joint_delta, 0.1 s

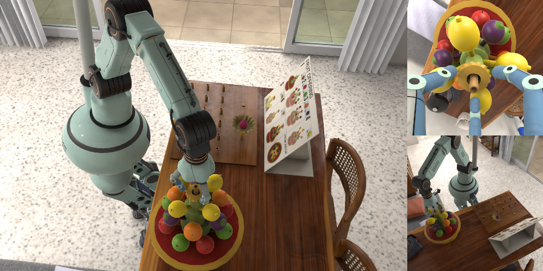R joints 76 22 89 7 67 -57, 131 -497 1112, 0 0 -100, 93 -38 0, 60, tips 0 -39 147, 32 19 146, -33 19 147. Torso joints 291. Base. Camera -29 -1016 1997, 21 60 -77, 95 -32 1

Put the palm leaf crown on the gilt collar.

R472473509498514531547t500473500i524514501m477513500 B500500500
